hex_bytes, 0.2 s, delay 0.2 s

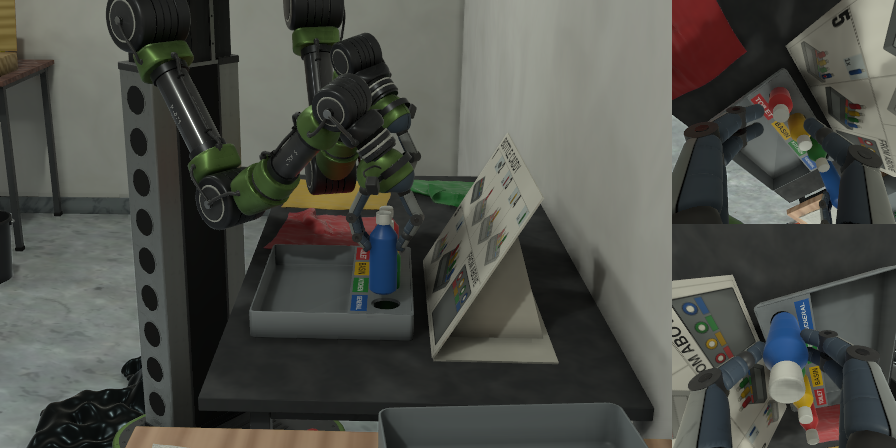R 77 494 1391, 0 100 0, -97 0 23, 37, tips 0 -27 145, 12 26 146, -12 28 146. L 103 458 1648, 6 100 -6, 74 -9 -67, 44, tips 0 31 146, 12 -30 146, -12 -30 146. Base. Camera 654, 0 32 95, 100 0 0

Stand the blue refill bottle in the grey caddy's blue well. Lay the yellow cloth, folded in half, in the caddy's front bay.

800800800800800800D32800800800800800800800800800800800800800800800A6D800800800800800800800800800800800800
